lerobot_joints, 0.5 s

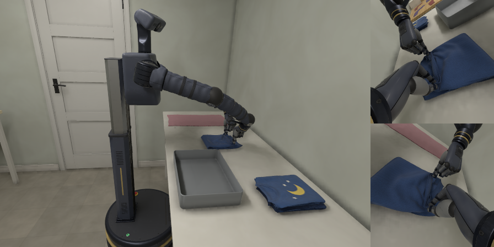R joints 76 10 -120 38 -28 49 102, 613 -48 47, -12 2 -99, 16 99 0, 0, tips 14 43 125, 16 56 127, 6 45 63, -10 43 56, -22 42 51. L joints 57 17 -63 43 96 -67 -68, 604 101 46, -14 -3 -99, -18 98 0, 0, tips 14 -40 125, 16 -54 126, 6 -45 63, -10 -43 56, -22 -42 51. Torso joints 784. Base. Camera 135 -1159 592, 12 93 -35, 99 -12 4
{"right_j1.pos": 75.5, "right_j2.pos": 9.9, "right_j3.pos": -119.6, "right_j4.pos": 38.4, "right_j5.pos": -27.7, "right_j6.pos": 49.2, "right_j7.pos": 101.8, "right_grip.pos": 0, "right_thumb_x.pos": 14.1, "right_thumb_y.pos": 42.8, "right_thumb_z.pos": 125.2, "right_index_x.pos": 16.0, "right_index_y.pos": 56.2, "right_index_z.pos": 126.6, "right_middle_x.pos": 6.5, "right_middle_y.pos": 44.9, "right_middle_z.pos": 62.7, "right_ring_x.pos": -10.0, "right_ring_y.pos": 43.0, "right_ring_z.pos": 55.9, "right_little_x.pos": -21.9, "right_little_y.pos": 41.9, "right_little_z.pos": 51.1, "left_j1.pos": 56.9, "left_j2.pos": 17.4, "left_j3.pos": -63.3, "left_j4.pos": 42.8, "left_j5.pos": 96.0, "left_j6.pos": -66.9, "left_j7.pos": -67.7, "left_grip.pos": 0, "left_thumb_x.pos": 14.3, "left_thumb_y.pos": -39.8, "left_thumb_z.pos": 125.1, "left_index_x.pos": 16.3, "left_index_y.pos": -53.8, "left_index_z.pos": 126.2, "left_middle_x.pos": 6.3, "left_middle_y.pos": -44.9, "left_middle_z.pos": 62.7, "left_ring_x.pos": -10.0, "left_ring_y.pos": -43.1, "left_ring_z.pos": 55.6, "left_little_x.pos": -21.9, "left_little_y.pos": -41.7, "left_little_z.pos": 50.7, "t1.pos": 783.9, "forward.pos": 0.0, "left.pos": 0.0, "turn_left.pos": 0.0}

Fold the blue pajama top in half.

{"right_j1.pos": 74.7, "right_j2.pos": 9.2, "right_j3.pos": -119.1, "right_j4.pos": 36.5, "right_j5.pos": -27.7, "right_j6.pos": 49.0, "right_j7.pos": 100.4, "right_grip.pos": 0, "right_thumb_x.pos": 18.4, "right_thumb_y.pos": 76.7, "right_thumb_z.pos": 108.4, "right_index_x.pos": 22.8, "right_index_y.pos": 21.9, "right_index_z.pos": 108.7, "right_middle_x.pos": 6.5, "right_middle_y.pos": 44.9, "right_middle_z.pos": 62.5, "right_ring_x.pos": -10.2, "right_ring_y.pos": 43.2, "right_ring_z.pos": 55.6, "right_little_x.pos": -21.5, "right_little_y.pos": 41.9, "right_little_z.pos": 51.1, "left_j1.pos": 57.0, "left_j2.pos": 16.7, "left_j3.pos": -63.2, "left_j4.pos": 41.3, "left_j5.pos": 95.8, "left_j6.pos": -66.7, "left_j7.pos": -68.7, "left_grip.pos": 0, "left_thumb_x.pos": 18.5, "left_thumb_y.pos": -73.0, "left_thumb_z.pos": 108.4, "left_index_x.pos": 23.1, "left_index_y.pos": -20.4, "left_index_z.pos": 108.6, "left_middle_x.pos": 6.3, "left_middle_y.pos": -44.6, "left_middle_z.pos": 62.8, "left_ring_x.pos": -10.4, "left_ring_y.pos": -42.8, "left_ring_z.pos": 55.6, "left_little_x.pos": -21.5, "left_little_y.pos": -41.7, "left_little_z.pos": 50.7, "t1.pos": 783.8, "forward.pos": 0.0, "left.pos": 0.0, "turn_left.pos": 0.0}
